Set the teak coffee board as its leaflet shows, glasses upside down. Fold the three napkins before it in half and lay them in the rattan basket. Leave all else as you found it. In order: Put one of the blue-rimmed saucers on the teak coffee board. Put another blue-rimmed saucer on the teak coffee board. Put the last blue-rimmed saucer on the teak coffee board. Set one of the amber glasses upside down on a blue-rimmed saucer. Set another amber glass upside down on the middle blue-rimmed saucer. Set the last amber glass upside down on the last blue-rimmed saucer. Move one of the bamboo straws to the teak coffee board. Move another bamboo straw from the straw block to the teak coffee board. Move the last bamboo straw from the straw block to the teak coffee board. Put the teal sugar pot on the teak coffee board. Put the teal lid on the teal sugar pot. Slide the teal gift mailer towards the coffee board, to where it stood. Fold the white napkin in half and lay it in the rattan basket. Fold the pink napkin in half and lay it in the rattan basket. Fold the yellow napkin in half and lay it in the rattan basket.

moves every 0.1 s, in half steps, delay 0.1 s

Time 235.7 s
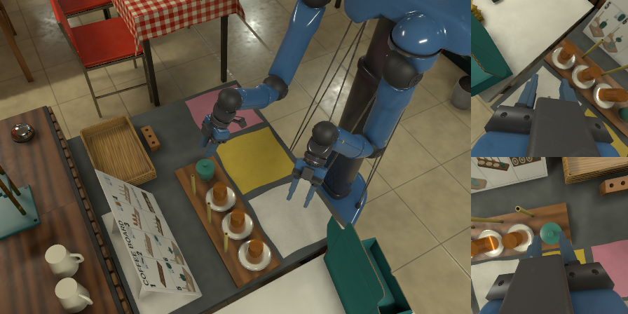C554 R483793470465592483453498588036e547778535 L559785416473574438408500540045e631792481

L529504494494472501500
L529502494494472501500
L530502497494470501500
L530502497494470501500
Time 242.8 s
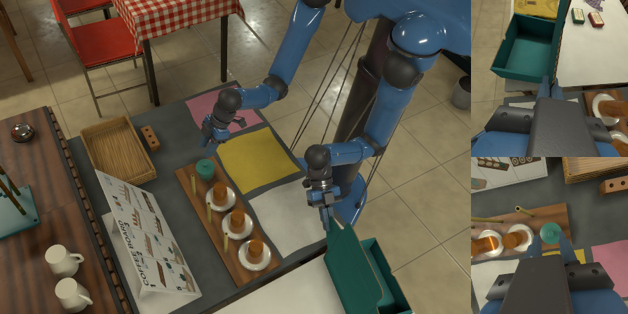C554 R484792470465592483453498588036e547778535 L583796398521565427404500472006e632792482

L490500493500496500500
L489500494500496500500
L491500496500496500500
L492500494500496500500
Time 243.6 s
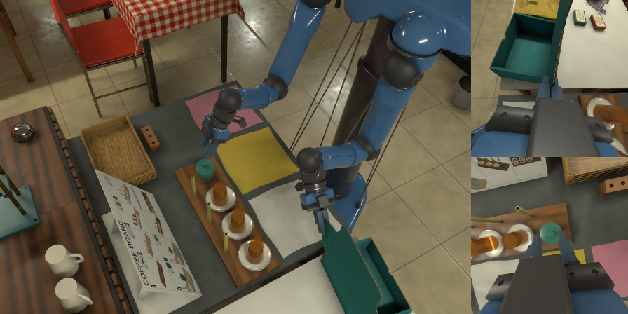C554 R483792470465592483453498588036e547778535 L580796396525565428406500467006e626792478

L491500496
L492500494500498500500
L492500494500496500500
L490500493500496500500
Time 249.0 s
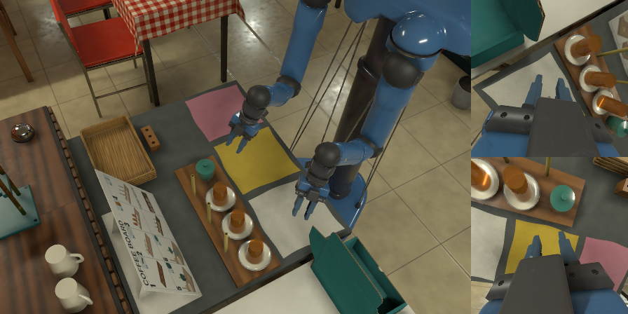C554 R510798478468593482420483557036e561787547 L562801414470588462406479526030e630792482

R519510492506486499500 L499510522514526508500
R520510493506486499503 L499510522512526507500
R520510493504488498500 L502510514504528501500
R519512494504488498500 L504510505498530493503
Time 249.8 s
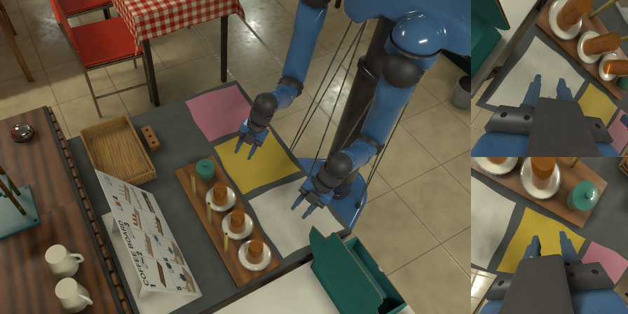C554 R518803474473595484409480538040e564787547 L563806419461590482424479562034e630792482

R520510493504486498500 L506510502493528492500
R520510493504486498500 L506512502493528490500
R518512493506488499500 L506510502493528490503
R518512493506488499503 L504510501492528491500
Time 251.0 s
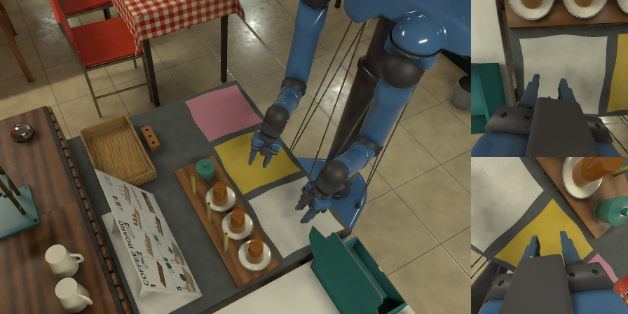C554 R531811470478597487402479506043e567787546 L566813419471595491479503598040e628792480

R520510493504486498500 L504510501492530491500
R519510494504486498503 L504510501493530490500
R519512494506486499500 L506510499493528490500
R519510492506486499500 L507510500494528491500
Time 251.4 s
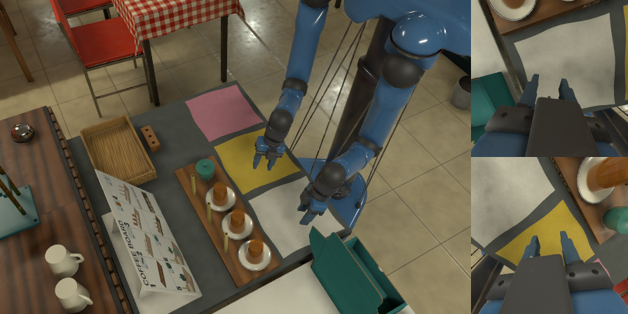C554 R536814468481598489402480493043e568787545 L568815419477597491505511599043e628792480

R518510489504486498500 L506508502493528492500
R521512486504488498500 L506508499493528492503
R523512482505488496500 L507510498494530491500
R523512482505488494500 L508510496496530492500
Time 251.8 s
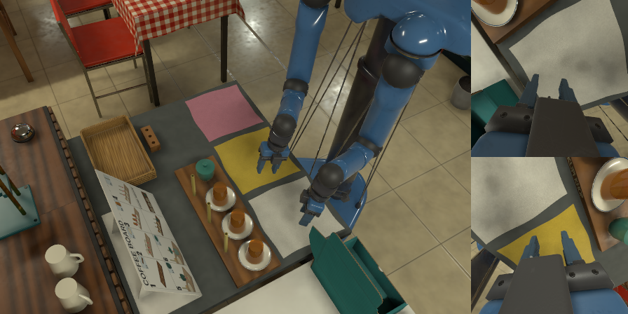C554 R541816465483598491403482482046e568786543 L569817419481598491528514595043e628792480

R522512481504488495500 L508510493498530493500
R523512480504486495500 L508510493498530493500
R524512481504486495500 L508510493498530493500
R524512481504488495500 L509510492498530493500
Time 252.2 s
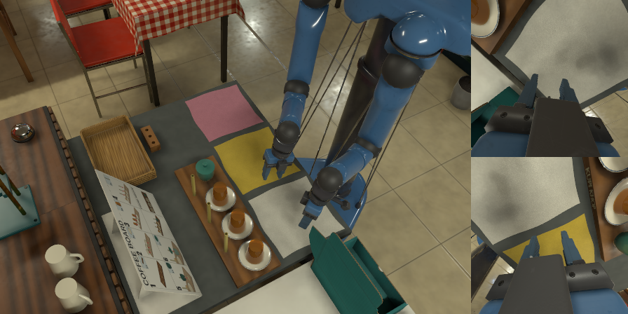C554 R545819461488599493405486473046e569785539 L571819418484598493547514587046e627792479

R523512480504488495500 L509510492499530494500
R523512480505486494500 L509510492499530494500
R522514481505486494500 L509510492498530493500
R522512481504488495500 L509510492499530492500
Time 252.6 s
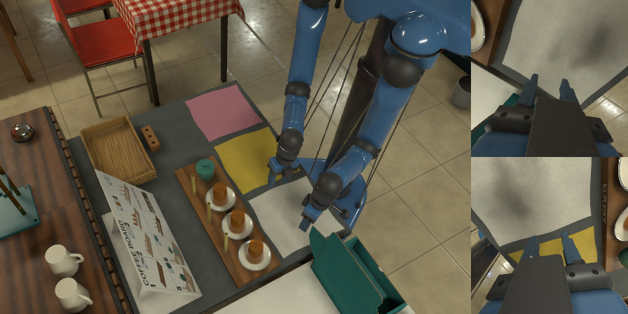C554 R551822456493600496408492462046e569783535 L573822416488599495569512571046e626792477

R524512481504488495500 L509510492499530492500
R522512481504488495500 L509508492498530493500
R516518485504490495500 L509510492499528494500
R512526491505494494500 L508516493500526493500
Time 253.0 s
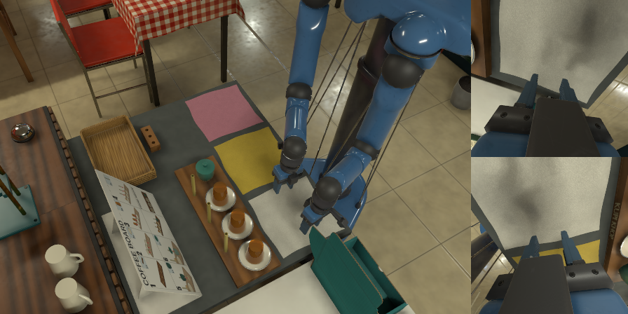C554 R555825452496600498411496455046e569781531 L575824414492600497583508556046e625792476

R505524496502498494500 L504526495503516490500
R501520498501500496500 L500532500504506488500
R500512500 L500520500503500492500
hold
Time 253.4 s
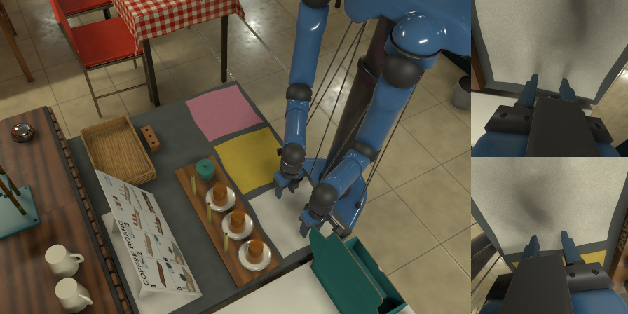C554 R556830451500600500412500453046e569780530 L575830413500600500588501547046e623792474

hold
L502500501500500500500
L499500502
hold
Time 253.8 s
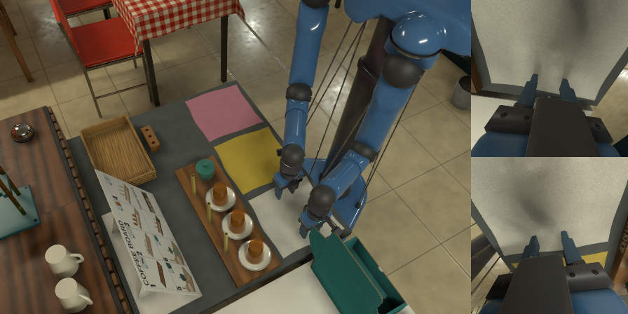C554 R556830451500600500412500453046e569780530 L575830413500600500588500547046e623792474

R499502502 L500500500
R500510500500498500500 L502508501
R498516499 L500516503
R498510499
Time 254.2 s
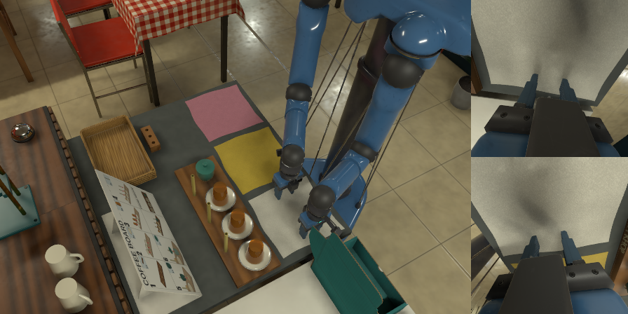C554 R556832451500600500412500452046e569780530 L575831413500600500588500547046e624792474

hold
L500500500
hold
R502500501
R502504501 L500502500
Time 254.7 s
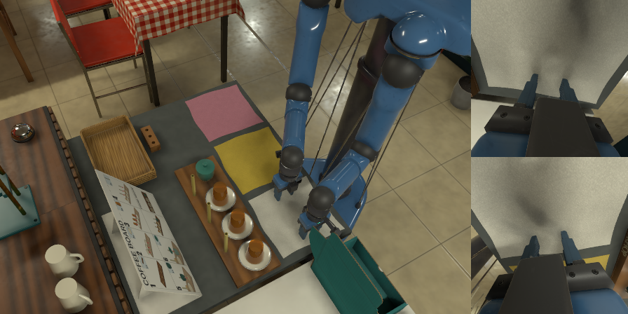C554 R556833451500600500412500452046e569780530 L575832413500600500588500547046e624792474

R500508500 L500504500
R500508500 L500504500
R500508500 L500506500
R500510500500500500497 L500506500
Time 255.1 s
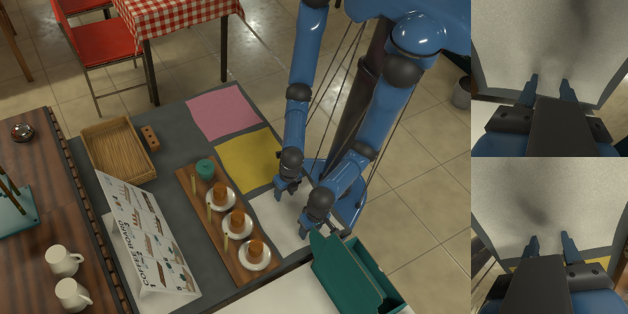C554 R556833451500600500412500452046e569780530 L575833413500600500588500547046e624792475

R500508500500500500496 L500506500501502498497
R500508500500500500509 L500506500501502498490
L500506500500500500497
hold
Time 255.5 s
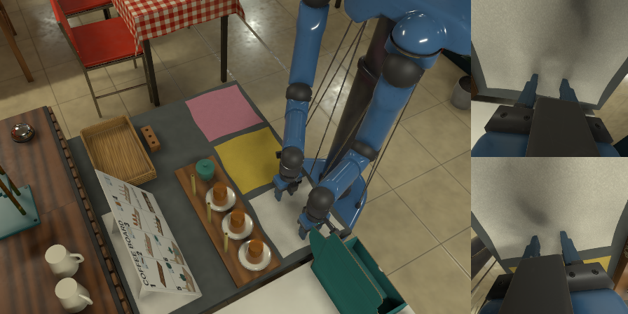C554 R556833451500600500412500452043e569780530 L575833414500600500588500547037e624792475

L500508500500500500508
hold
hold
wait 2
R500508500500500500496 L502506501503500500496
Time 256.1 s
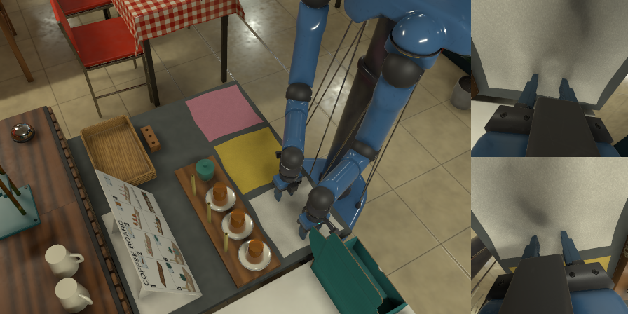C554 R556833451500600500412500452045e569780530 L575833413500600499588500547045e624792474

hold
hold
hold
hold
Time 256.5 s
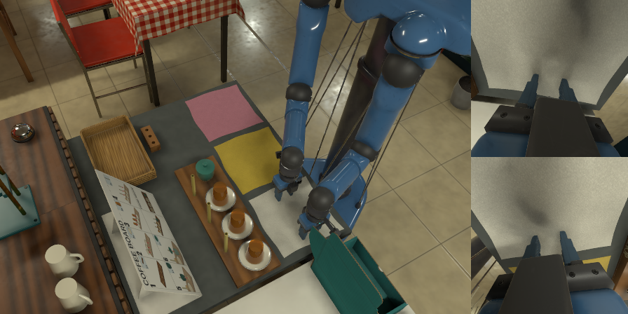C554 R556833451500600500412500452041e569780530 L575833414500600500588500547041e624792474

hold
R500508500500500500494 L500506500500500500494
hold
hold
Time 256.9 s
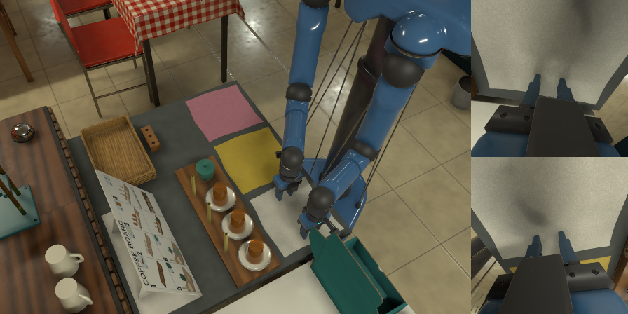C554 R556833451500600500412500452036e569780530 L575833414500600500588500547036e624792475

hold
R498508499500500500495 L500506500501500498496
hold
hold
hold
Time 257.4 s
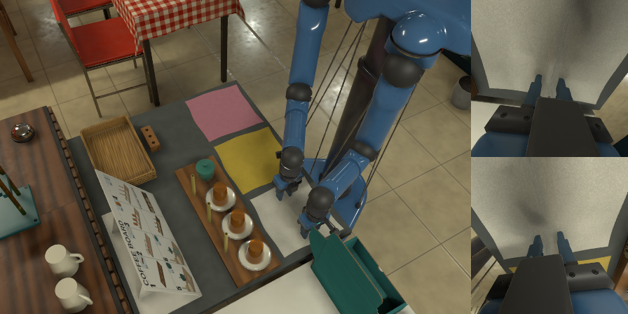C554 R556833451500600500412500452032e569780530 L575833414500600500588500547032e624792474

R500510500500500500495 L500506500502500501495
hold
R499508502
hold
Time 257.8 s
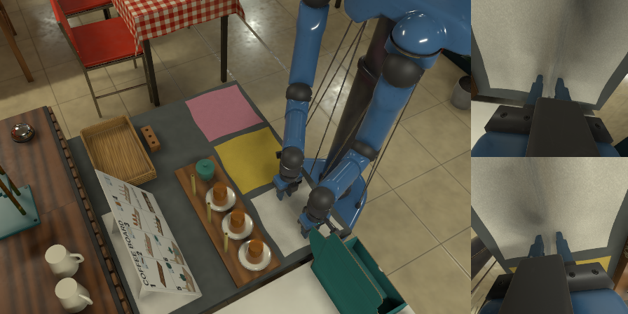C554 R556833451500600500412500452027e569780530 L575833414500600500588500547027e624792474

R497508500500500500495 L501508498501500498495
R497510500
L500506500500498500500
hold
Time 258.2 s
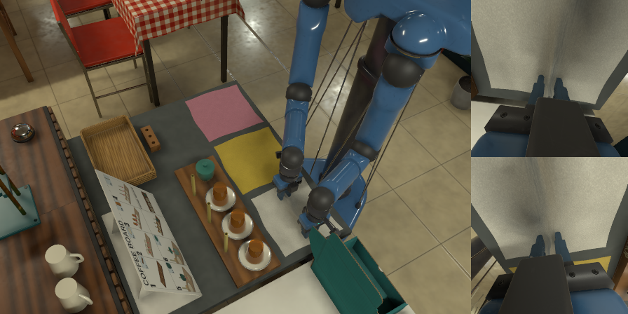C554 R556833451500600500412500452023e569780530 L575833414500600500588500547023e624792474

R497508500500500500494 L500506500501500498495
L500508500
R499510502
L500506500
R499510502502500501495 L500506500500500500495
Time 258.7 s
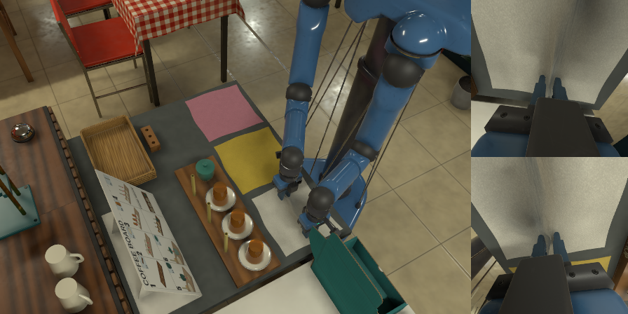C554 R556833451500600499412500452018e569780530 L575833414500600500588500547018e624792474

hold
R497508500
hold
R497508500500500500495 L500506500501500498496
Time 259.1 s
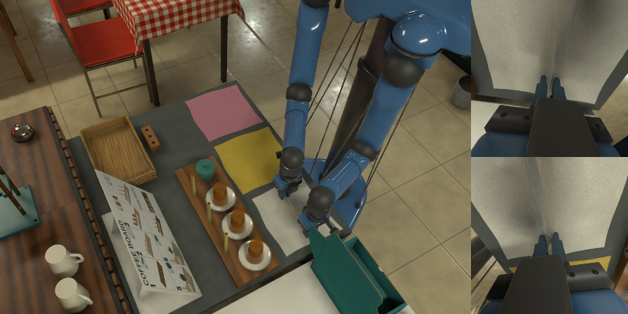C554 R556833451500600500412500452014e569780530 L575833414500600499588500547014e624792475

hold
R499510502
hold
R499508502500500500497 L501506498502500501497
hold
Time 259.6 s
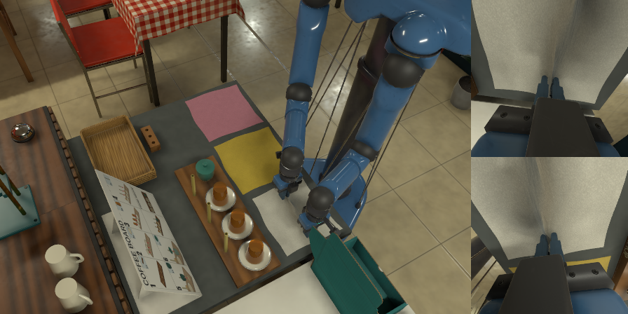C554 R556833451500600500412500452005e569780530 L575833414500600500588500547004e624792474

R499510502500500500505
R498500499 L498500499
hold
L500502497
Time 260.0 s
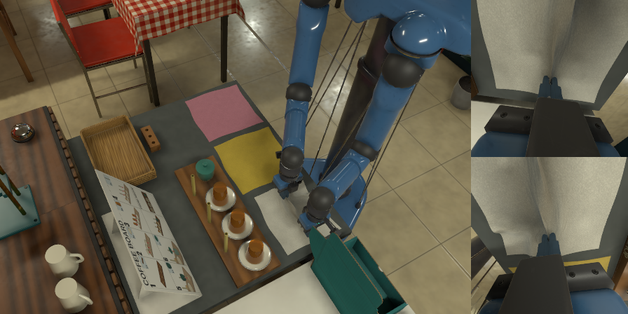C554 R556833451500600500412500452002e569780530 L575833414500600500588500547004e624792474

hold
hold
R500502500500500500497
hold
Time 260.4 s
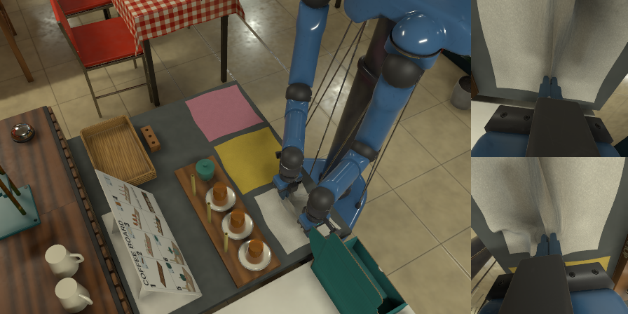C554 R556833451500600499412500452005e569780530 L575833413500600500588500547004e624792474

hold
L500502500500500500495
hold
hold
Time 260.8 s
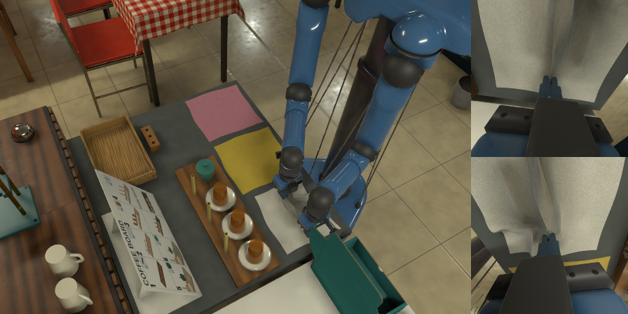C554 R556833451500600500412500452002e569780530 L575833413500600500588500547003e624792474

hold
hold
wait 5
R500494500 L500494500
R500486500 L501486498499500502500
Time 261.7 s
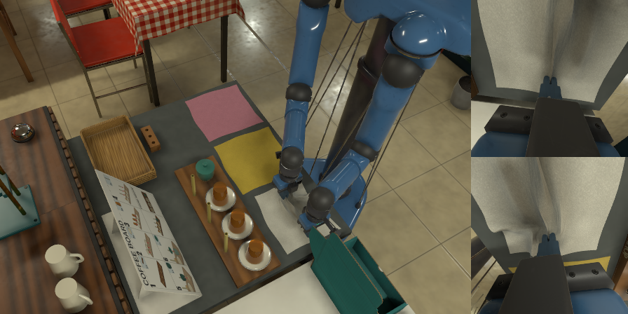C554 R556833451500600500412500452002e569780530 L575833414500600500588500547002e624792474

R498476499499502502500 L501476498
R498468499499502504500 L502470501499500502500
R496466499498500506500 L499466502496500505500
R493466500496500509500 L496466499496500509500
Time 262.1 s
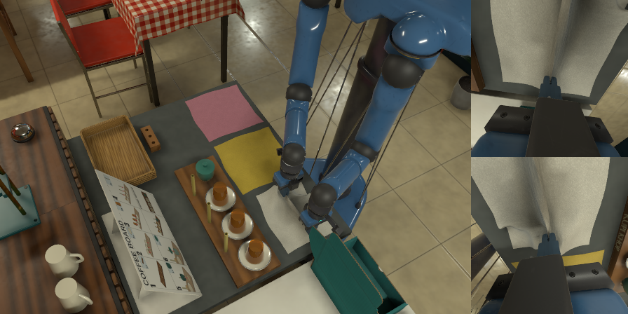C554 R555827451498600498412497453002e569780530 L575827413497600498588503547002e624792474

R492468501494500511500 L493466500494500511500
R492468501494500511500 L493468500494500511500
R491468498494500511500 L493468500494500511500
R491466498496500512500 L491468498494500511500
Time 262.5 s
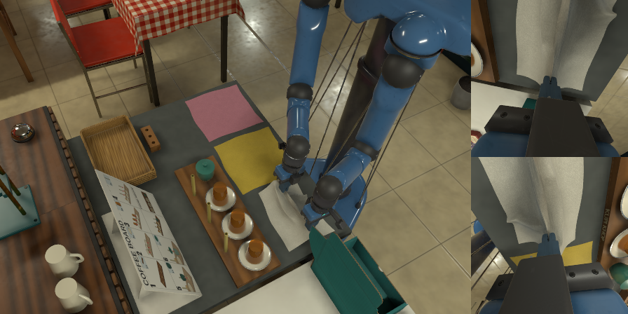C554 R553818451488599493413487453002e570781531 L573818413488599494587514547002e625792475

R490466500496500512500 L490468500494500511500
R489468502494500511500 L490468500496500509500
R484472501496500509500 L486470499496500509500
R480472500496500509500 L480472500496500509500
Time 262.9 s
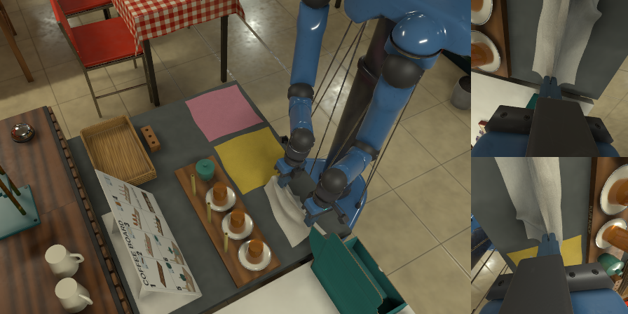C554 R550812451481598490414478454002e571781531 L570812413481598490586522546002e625792475

R477472500496502509500 L477472500494500508500
R477474500496502509500 L477472500494500508500
R477472500496500509500 L478472499496500509500
R479472502496500509500 L478472499496500509500
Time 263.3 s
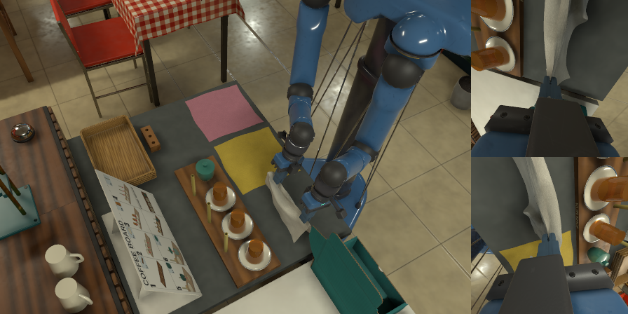C554 R545805451474596486416471455002e570781531 L565805413474596486584529545002e623792474

R479474502496500509500 L478474503496500509500
R478476506497500508500 L478474506496500509500
R479476512497500508500 L480474510497500508500
R479476514497500508500 L479476514497500508500
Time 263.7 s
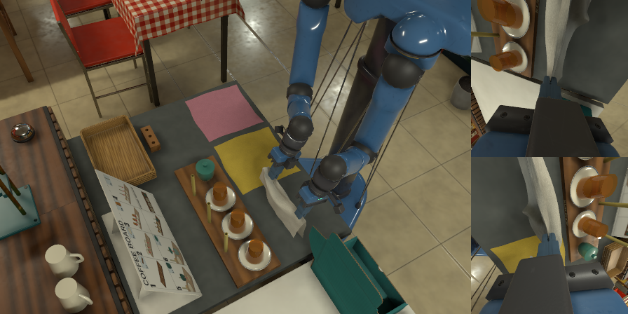C554 R540800452469593483418464456002e570782532 L560800415469594484582535544002e622792473

R479476514497500508500 L479478514495500506500
R481478516497500508500 L481478516495500506500
R483482512498500506500 L483482512498500506500
R488488509498500503500 L490488507499500504500
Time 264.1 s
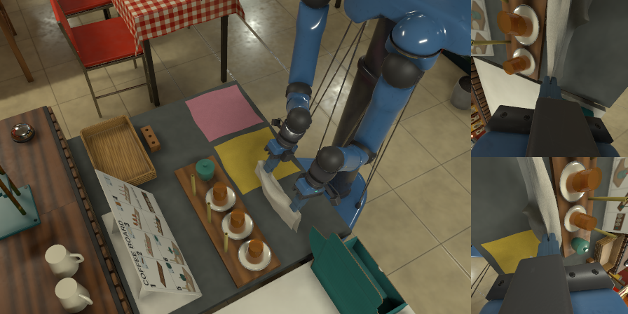C554 R537796455465592481419460457002e569782534 L557796418465592481581540543002e622792473

R495494504 L495494504
hold
hold
hold
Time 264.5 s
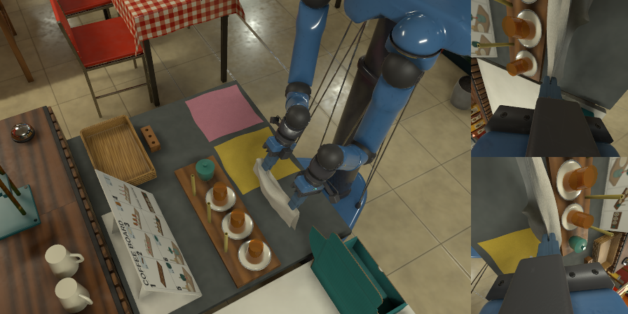C554 R536795455464591481419459457002e569783534 L556795418464591481581540543002e621792473

hold
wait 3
L500498500
hold
B500494500
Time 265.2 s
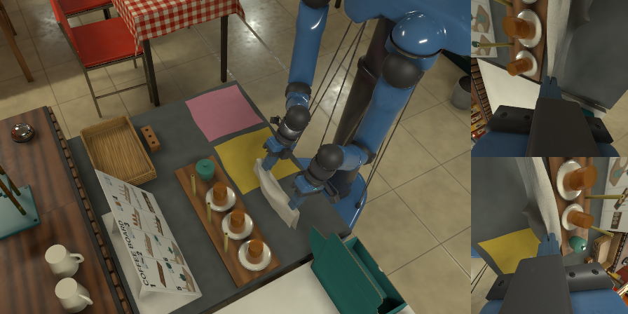C554 R536795455464591481419459457002e569783534 L556795418464591481581540543002e621791473

B500484500
B500472500
B500461500
B500452500
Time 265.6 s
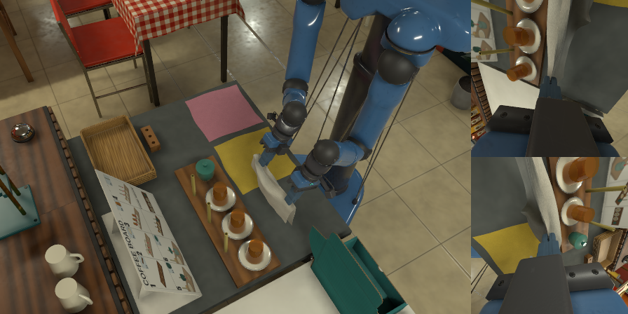C554 R531795464464591481420459457002e564783544 L551795427464591482580540543002e616791483

B500446500
B500443500
B500442500
B500444500
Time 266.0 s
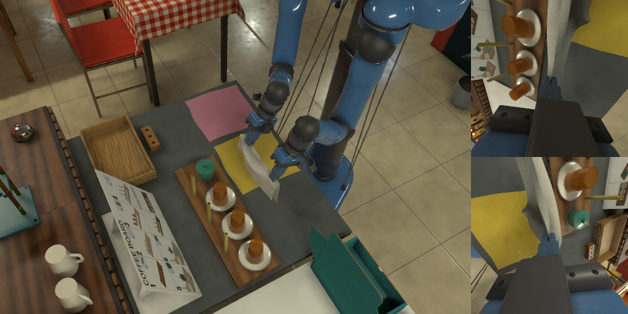C554 R517795490464591481419459457002e552783566 L537795453464591481581540543002e604791505

B500447501
B500454500
B500463500
B500474500
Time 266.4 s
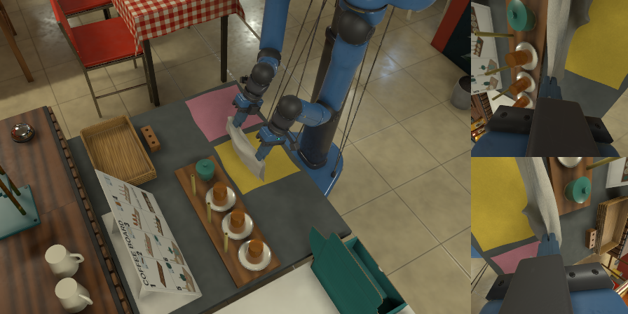C554 R508795508465591480419459457002e542783584 L528795470465591481581540543002e594791523

B500485500
hold
hold
hold
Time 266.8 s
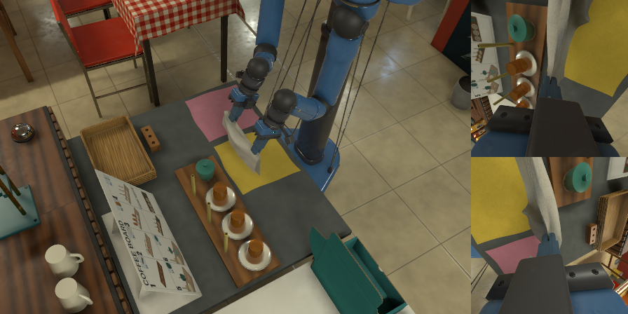C554 R508795509464591481419459457002e540783588 L528795471464591481580540543002e593791526

hold
hold
R490498517 L490496517
R480496530499500502500 L480496530499500502500
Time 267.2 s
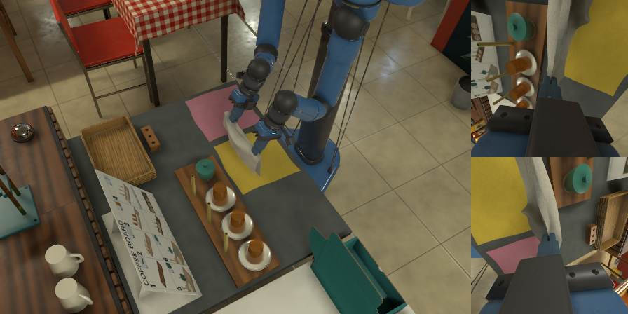C554 R507795510464591481419459457002e540783588 L527795473464591481581540543002e593791527

R467494543498500503500 L469496544498500503500
R458492556498500506500 L461494555498500506500
R455494563498500506500 L456492562498500506500
R455494566499502504500 L455492563496500505500
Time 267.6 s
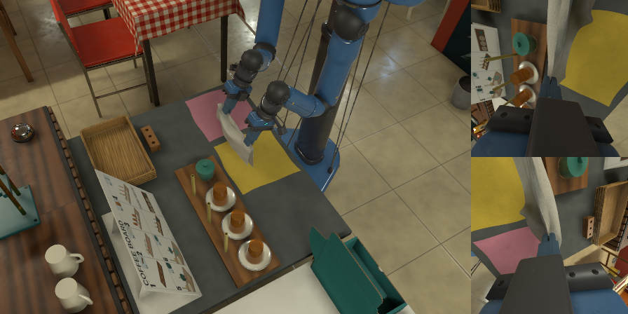C554 R497794523461590478421456457002e539786597 L517793486461590479579544543002e593792529

R455492563499502504500 L456492562496500505500
R453492559498500506500 L455492559498500506500
R445490549498500506500 L445490549498502506500
R437488540498500506500 L438488539498500506500
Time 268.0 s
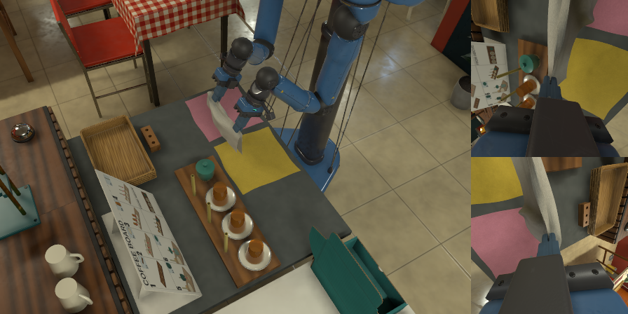C554 R486791535458588477423452458002e538789606 L506791498458588477577548541002e590791529

R431488535497502508500 L433486532498500506500
R429488531497502508500 L429486531498500506500
R429486531497500508500 L430486530498500506500
R430486530497500508500 L431486528497500508500
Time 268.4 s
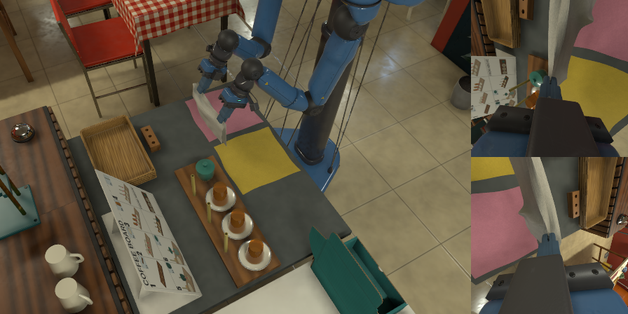C554 R470789542454585475425447460002e534789608 L490789505454585475575552540002e580790529

R430486520497500508500 L430486517495500506500
R427486507497500508500 L428488506495500506500
R426488492497502508500 L426488492496500509500
R424490480496502509500 L424490480496500509500
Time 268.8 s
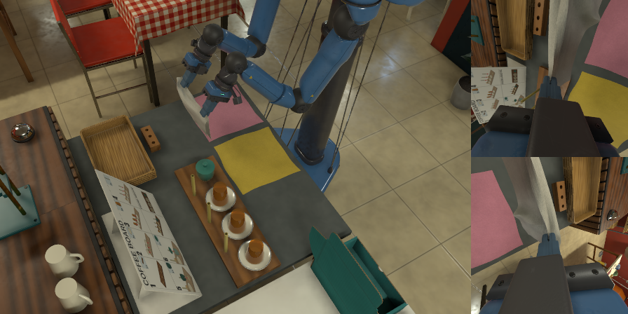C554 R456787544450582473427443461002e528787606 L476786507450582473573557539002e569787529

R425490476494500511500 L427490475496500509500
R427490475496500509500 L428490473496500509500
R429492471496500509500 L429492469496500509500
R431494465494500511500 L429494461496500509500
